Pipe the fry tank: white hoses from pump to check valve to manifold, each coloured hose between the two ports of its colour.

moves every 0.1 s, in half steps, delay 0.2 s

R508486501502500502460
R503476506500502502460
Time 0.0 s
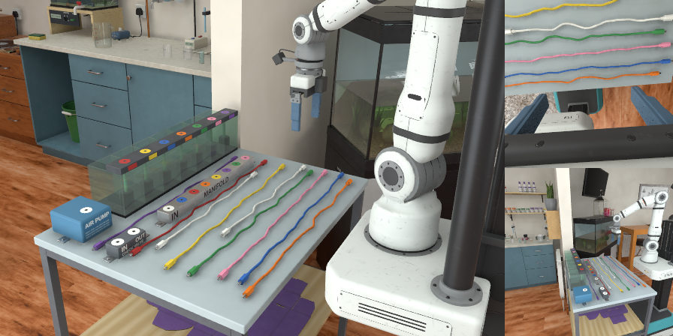C524 R538606554502600501550499587110e603505477

R478488495500508504460
R444502479498518502460
R423508473494528501460
R409510469492534501460
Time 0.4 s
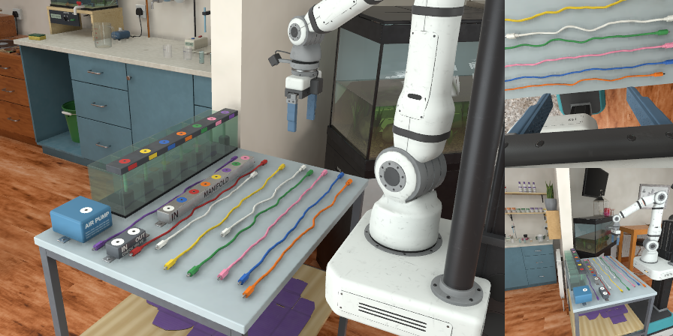C524 R533606554501600499555500584090e601505481

R404514464492534503460
R404518458490534501460
R405522456490534501463
R405524456488536501500
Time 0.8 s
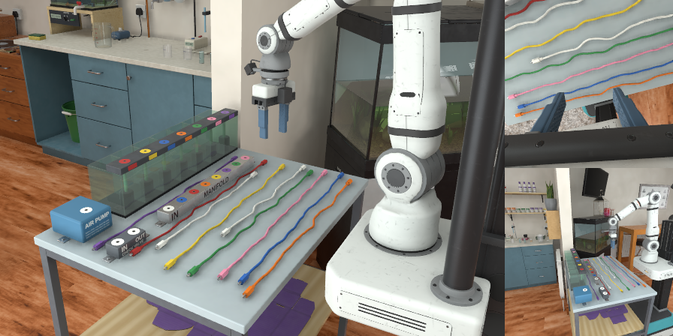C524 R514612547502600491573505568054e590506490

R409526453488536499500
R413530451488538497500
R415532451488538497500
R419534450486538496500
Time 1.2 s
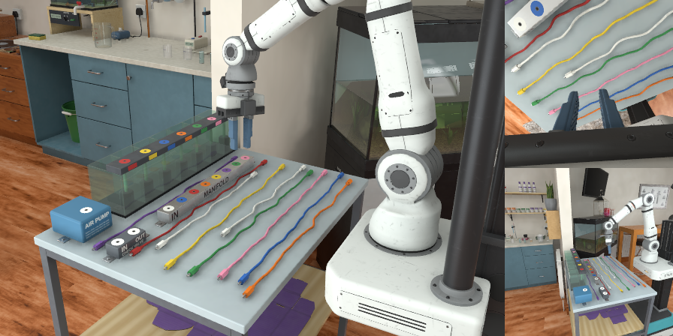C524 R493618539501599484588507548026e576509497

R423536450487538494500
R426536449487538494500
R428538447485536492500
R432542445485536492500
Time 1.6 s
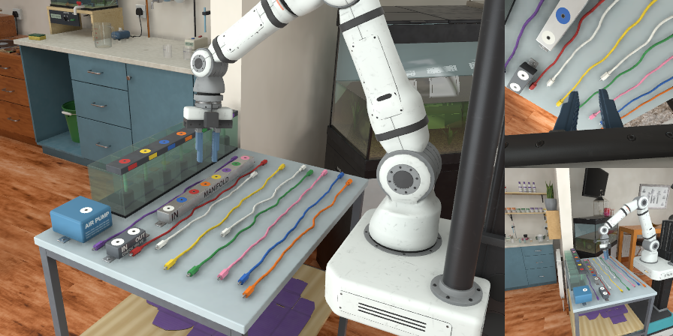C524 R473624532497597477597509522026e561514502

R436548446485538490500
R440556442485538488500
R447566439485536488500
R455576438486534486500
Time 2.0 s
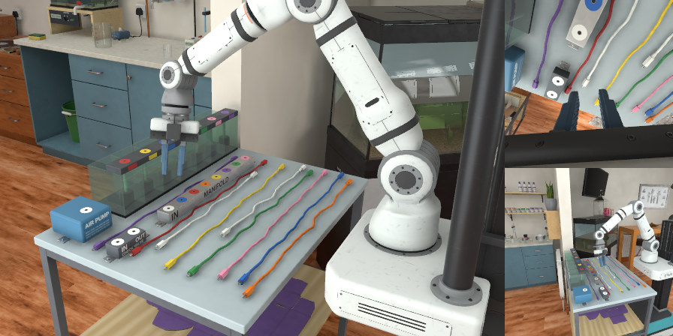C524 R452631524492595470600507497026e546522504

R463584437486534486500
R471592436486534484500
R480600435486534484500
R492602437486532482500
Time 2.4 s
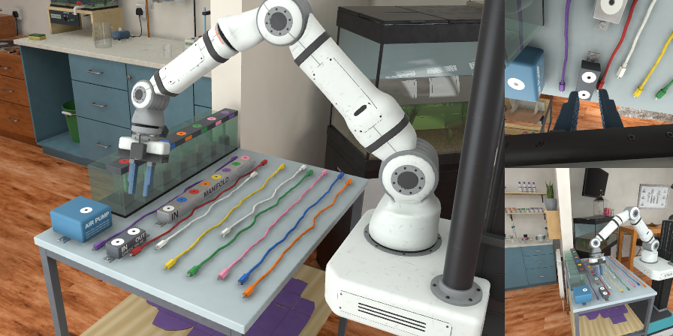C524 R434642516487593466596504473026e532533504

R505600442488532482500
R524592449490524483500
R542582455490516483500
R557568463492508483500
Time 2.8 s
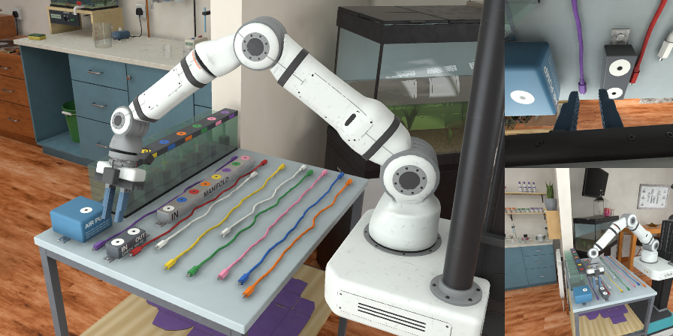C524 R421654508481591464589500454026e522544502

hold
hold
hold
hold
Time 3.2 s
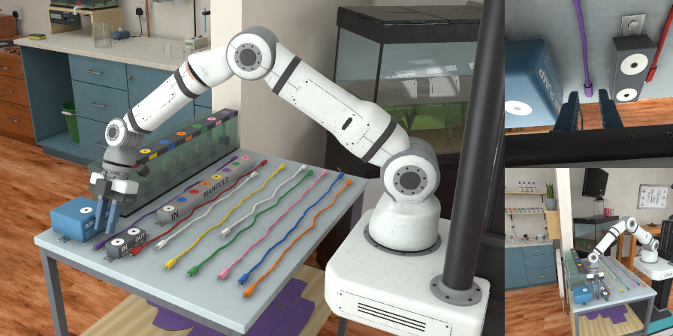C524 R419658507480591464587500451026e520547502

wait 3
R578542473
hold
hold
R578544473
R576556469
R573568462
R572576458
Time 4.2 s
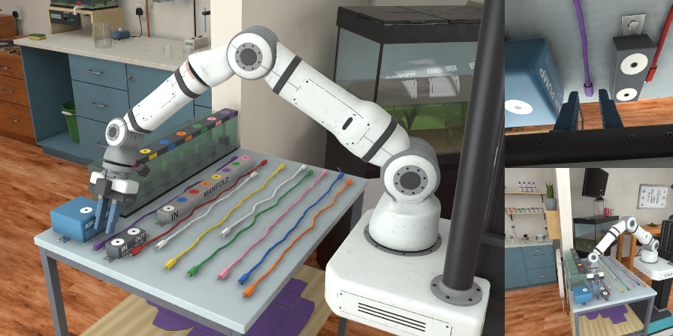C524 R419658507479591464587500451026e520547502

R572576458496500479500
R573570462
R575566467
R578558471
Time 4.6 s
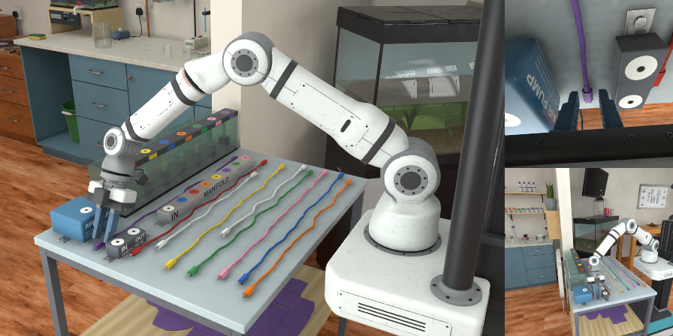C524 R417664504480591464587500450026e517551501

hold
hold
R582548474494500481475
hold
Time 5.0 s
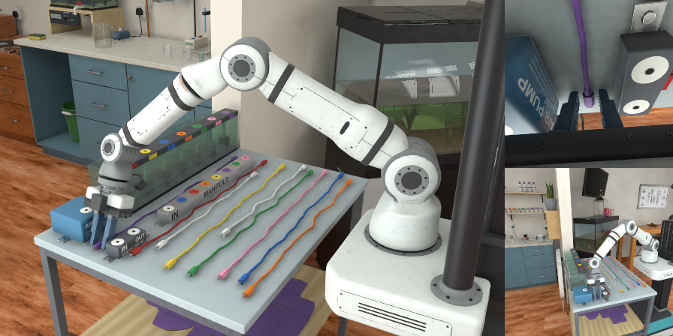C524 R417666503480591464587500450026e516552501

hold
R582548474
hold
hold
hold
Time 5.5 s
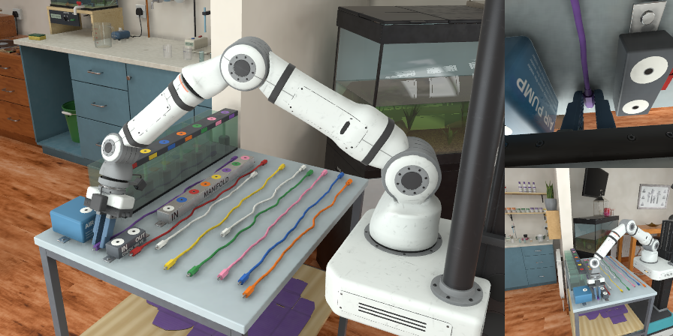C524 R417666503480591464587500450014e516552501

hold
R587546484
R593544495
R600542508
R602542510
R596544504492498483500
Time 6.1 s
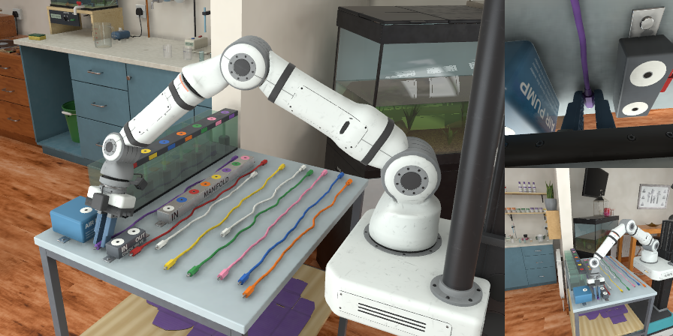C524 R418666506480591464587500450014e517551502

R592546493492498483510
R587546482
R582544474494500481500
hold
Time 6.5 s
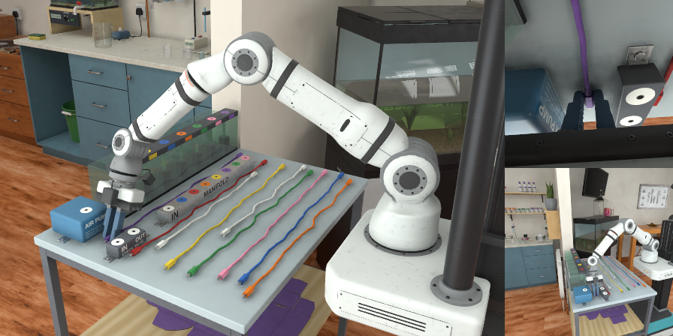C524 R421666512479591464587500451014e519550505

R578544471
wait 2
R580520471
R586492472494500483503
R598462474492500487500
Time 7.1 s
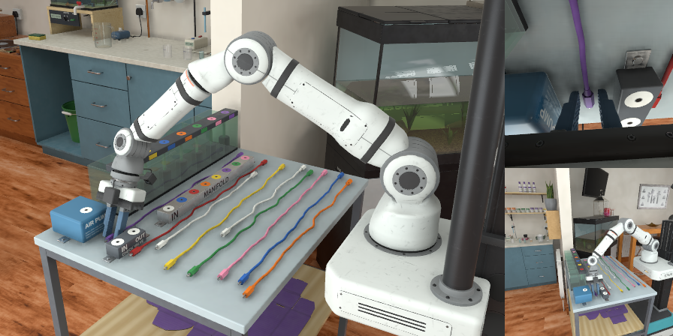C524 R422666512480591464587500451024e519549505

R614450475487500490500
R625448481483500494500
R632456488478500495500
R638468494478500497500
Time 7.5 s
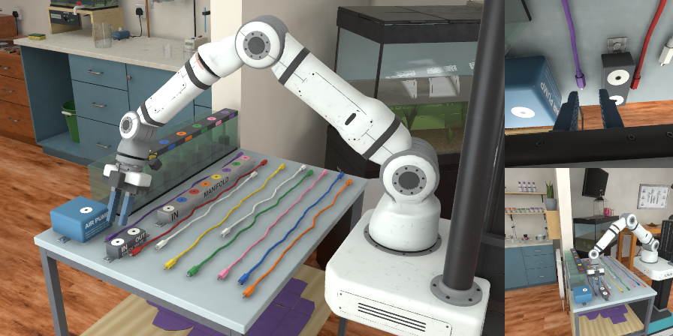C524 R428650512477589461587501450027e530536505

R639480501478500499500
R640486505478500499500
R638492511478500499500
R635502514480500502500
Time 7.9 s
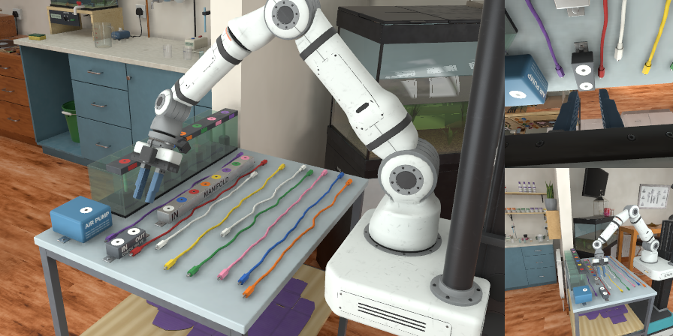C524 R446639516471583452587501450027e545524508

R631512514480500502500
R628526509480500502500
R622540507482500502500
R615558500481498504500
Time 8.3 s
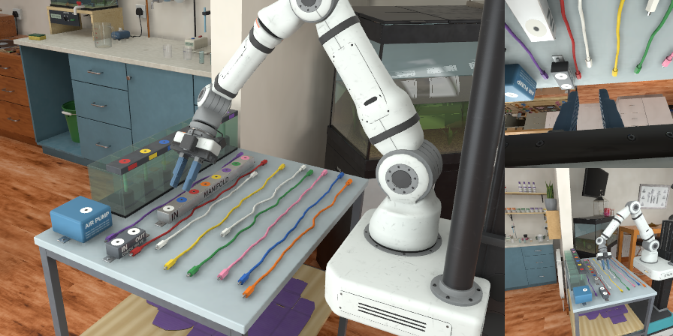C524 R467636523466575443586501450027e556520513

R603568494481498504500
R584574488486500502500
R567572482488500501500
R545562479
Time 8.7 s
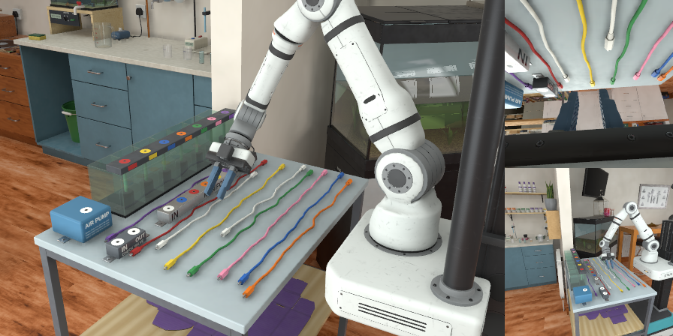C524 R486646525462567436587500450027e557524523

R527548479496500500500
R516526484
R512510487
hold
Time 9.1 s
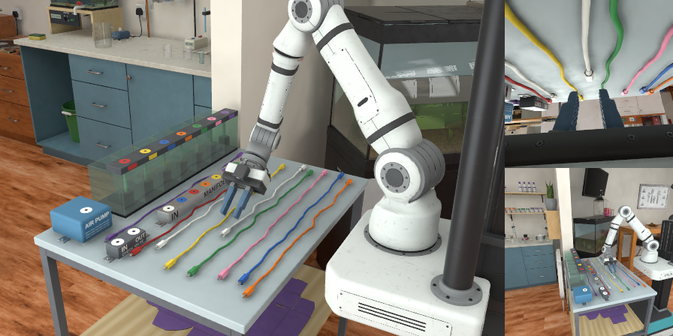C524 R492657523462564433586500450027e553529529

hold
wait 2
R509502493
hold
R509502491
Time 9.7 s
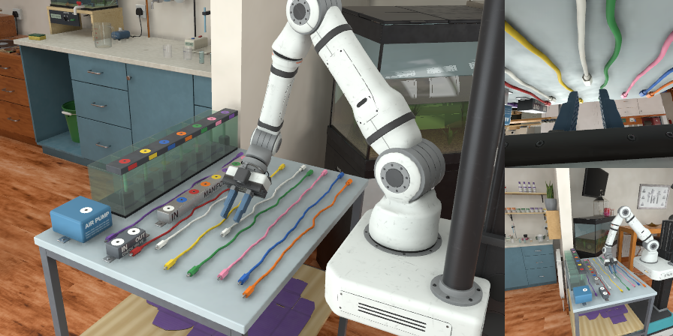C524 R492657523462564434586500450027e553529529

hold
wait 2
R506514487
R502524480500500498500
R501530476
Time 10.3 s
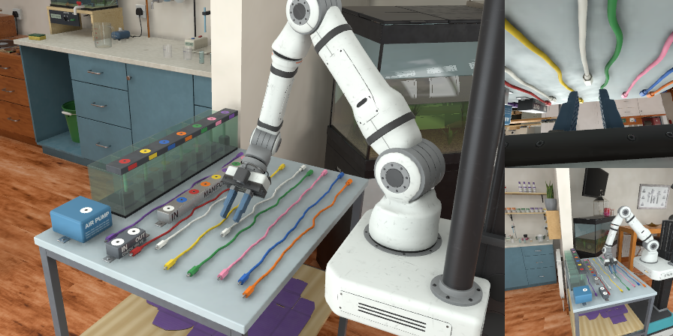C524 R492658523462564434586500450027e552529529

R501528476
R502526480500500500500
R504520482
R508512487
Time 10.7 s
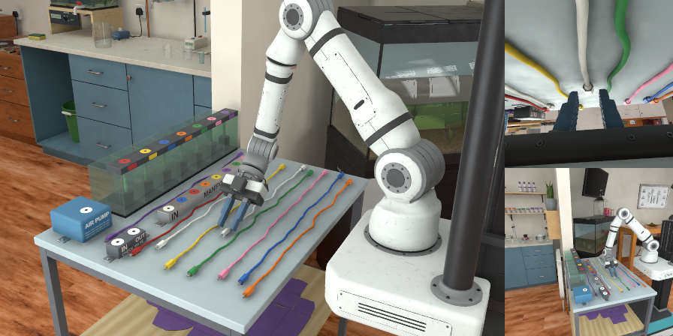C524 R490663520462565434587500450027e548533529

hold
hold
R509502491498500498473
R509502491
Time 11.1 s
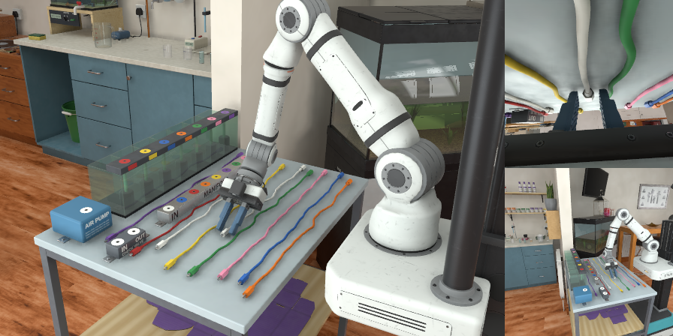C524 R490664519462565434587500450027e547533529

hold
hold
hold
hold
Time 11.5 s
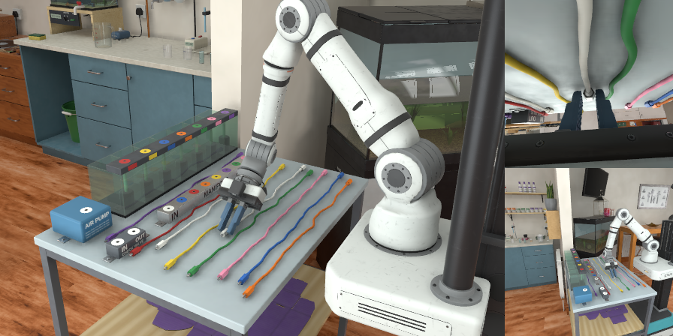C524 R490664519462566434587500450014e547533529

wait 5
R511504491
hold
hold
R509480489504498498500
R508456487510494499500
R500436484518486500500
R494434479526480499500
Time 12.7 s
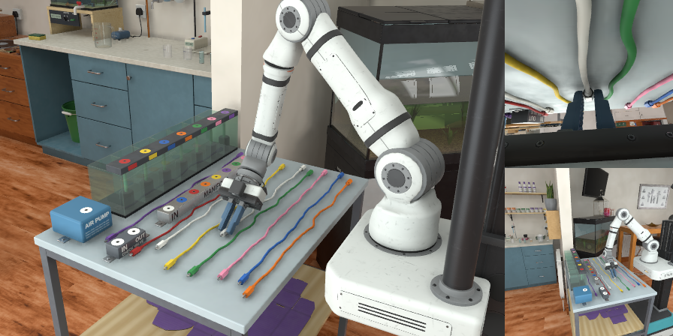C524 R489662519463567436587501451014e550529526

R487434476530478500500
R483436474532478500500
R481444474530478500500
R477452473530476500500
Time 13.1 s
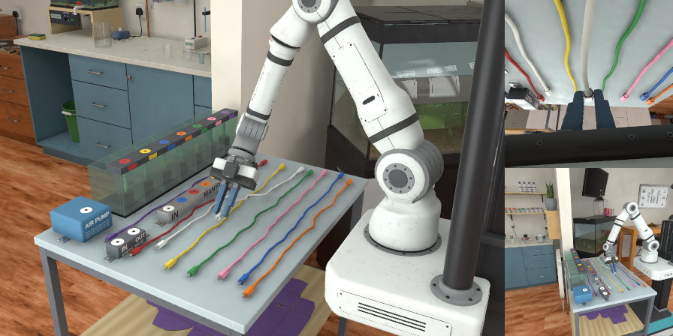C524 R485648517470579446593511464014e558518510

R475464473530476500500
R473474473532476500500
R471486472532478500500
R471494472532478500500
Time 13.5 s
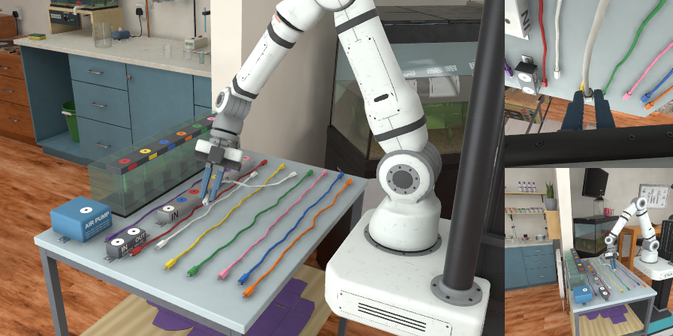C524 R477638515476589461597519483014e563513500

R469500472532476502500
R469502474532476502500
R469502476532476500500
R468502478532478500500
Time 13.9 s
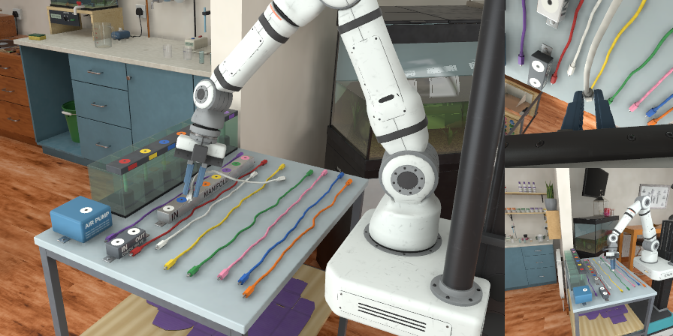C524 R467635511478595480597523504014e561513494

R466504478534478502500
R466506478534478502500
R464508478534476502500
R464512478536478500500
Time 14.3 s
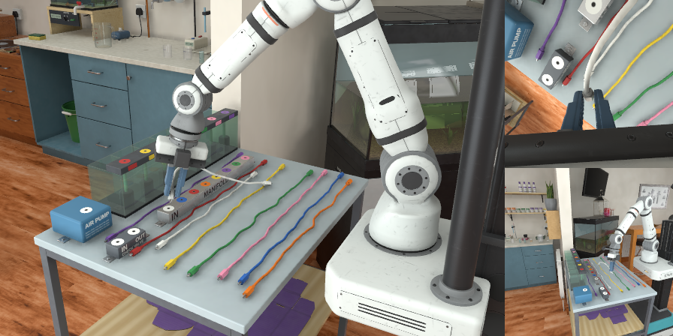C524 R457633508476597499594524525014e557514489

R462518477536478502500
R461524475536478502500
R461534475536478504500
R459538475536482506500
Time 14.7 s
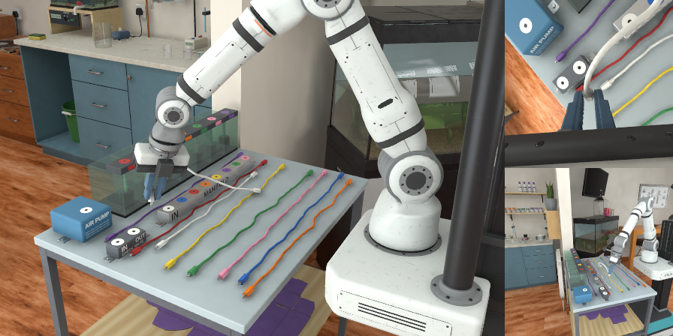C524 R446634504471594517587519545014e550518484

R461544475535484508500
R464546478533484508500
R472548483531486508500
R480546485527488507500
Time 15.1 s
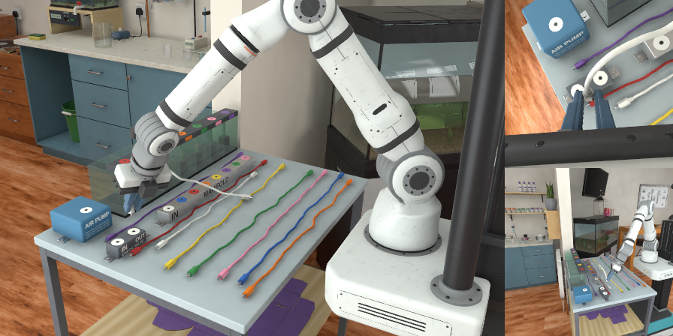C524 R435641500463586534579510561014e540525478

R489544489521492507500
R497542492513496506500
R505528495
hold
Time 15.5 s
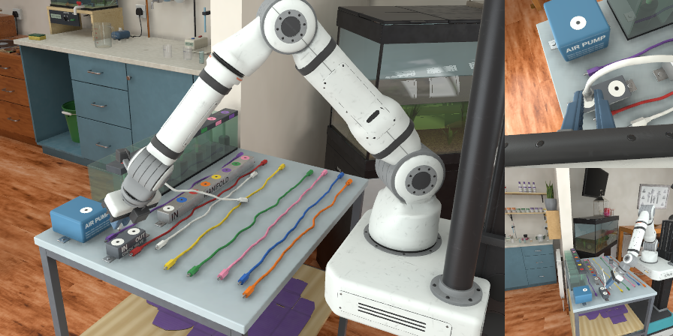C524 R430649498455578544570501571014e532531473

hold
R513506495
hold
hold
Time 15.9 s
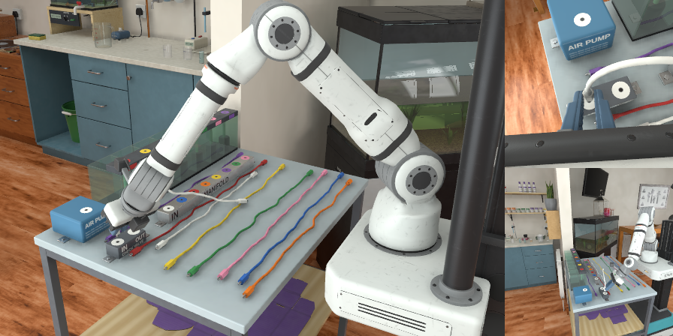C524 R429651498454577545569500572014e531532473

hold
hold
R512506497498508502500
hold
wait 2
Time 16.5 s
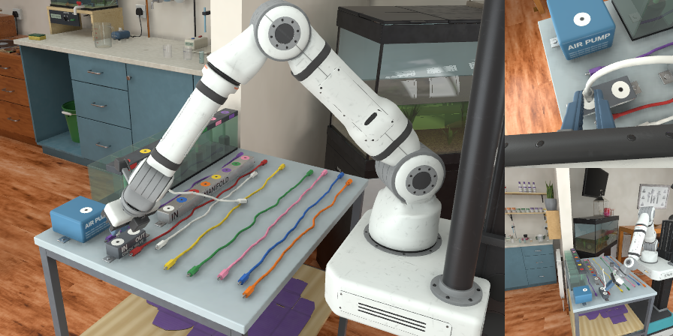C524 R429651498454577545570500572014e531532473

R511508493500506502500
R509512493
R509516491502506502500
R509518493
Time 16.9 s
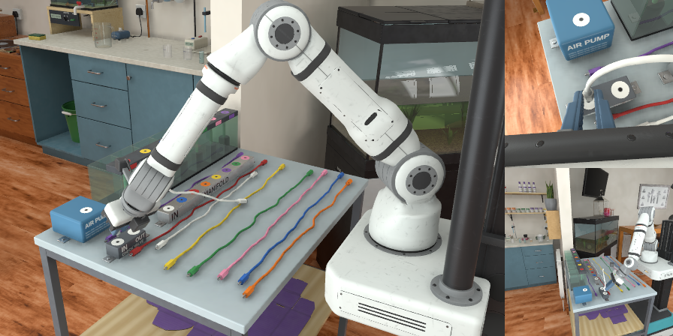C524 R429651498454576545570500572014e531532473

R511518495
R510518497
R510518497
R511518495
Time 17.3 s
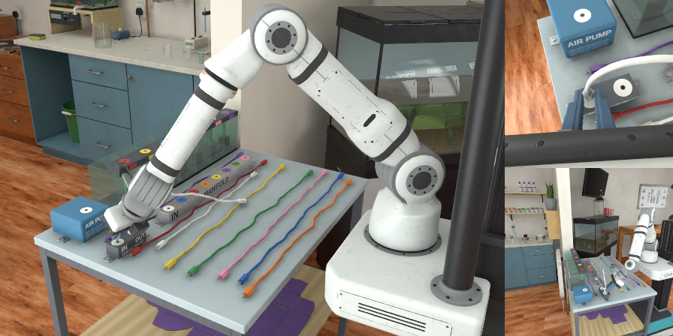C524 R429654498454576546570499571014e530534472

R511518495
R511520495
R510524497
R510528497
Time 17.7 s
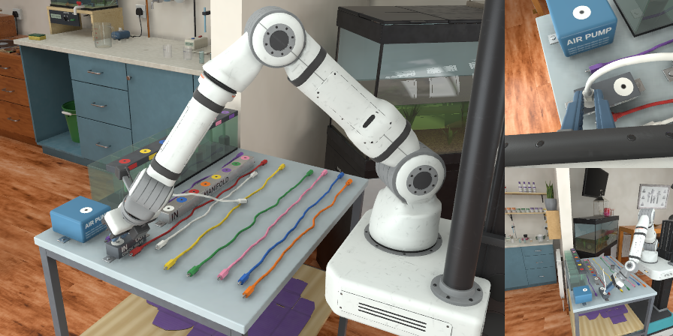C524 R429655497453575547570499571014e529535472

R510526497
hold
R510524497
hold
